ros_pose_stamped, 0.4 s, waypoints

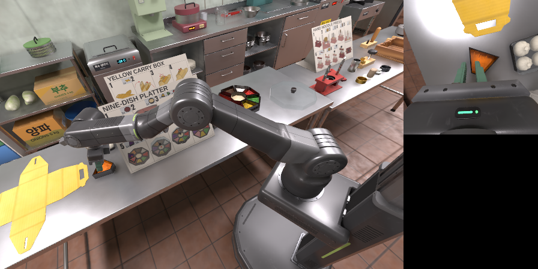R 713 451 74, 15 25 -96, 87 -50 0, 20. Base. Camera 95 496 670, 47 -51 -72, -78 -63 -7
pose: {position: {x: 0.7134, y: 0.4505, z: 0.0738}, orientation: {x: -0.856, y: -0.495, z: -0.129, w: 0.073}}
gripper: {position: 0.0199}
base: {forward: 0.0000, left: 0.0000, turn_left: 0.000}

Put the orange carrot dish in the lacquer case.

pose: {position: {x: 0.7190, y: 0.4588, z: 0.0347}, orientation: {x: -0.854, y: -0.498, z: -0.128, w: 0.073}}
base: {forward: -0.0001, left: 0.0001, turn_left: 0.000}
